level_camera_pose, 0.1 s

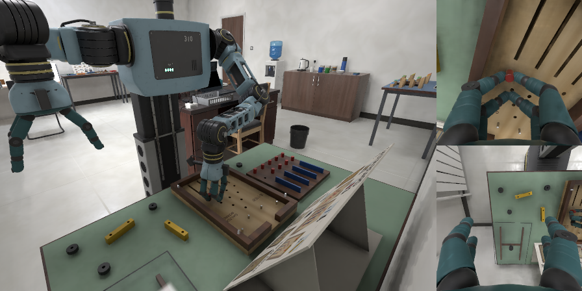R -317 177 384, 0 100 0, 74 0 67, 112, tips 19 -66 131, 19 66 131, -19 66 131, -19 -66 131. L -21 435 565, 0 100 -2, 41 2 91, 7, tips 19 12 129, 19 -11 131, -19 -5 128, -19 5 128. Base. Camera 1256, -1 41 91, 100 2 0
R421544346500600500574500567112t500500500i500500500m500500500r500500500 L495609391500600498541502591007t500500500i500500500m500500500r500500500 B500500500

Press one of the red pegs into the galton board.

L495611391500600498541502591000t500483491i500531480m500523485r500476485
